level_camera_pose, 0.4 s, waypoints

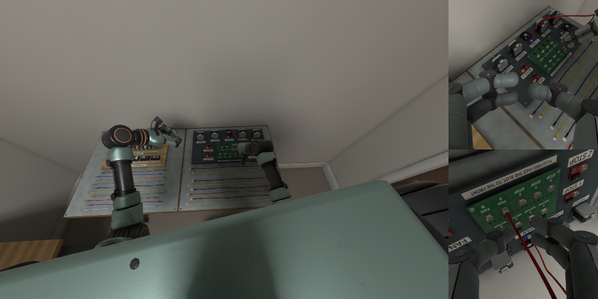R 67 723 426, -38 81 44, -89 -45 6, 19, tips 0 -19 145, 12 17 146, -12 17 146. L -208 544 392, 55 66 51, 68 0 -73, 10, tips 0 14 129, 12 -13 131, -12 -13 130. Base. Camera 812, 0 86 51, 100 0 0
R517681356462581544411455506019t500500500i500500500m500500500 L448636348555566551568500427010t500500500i500500500m500500500 B500500500

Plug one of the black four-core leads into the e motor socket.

R515667354453581535412455487019m500499500 L448637348554567550568500427011
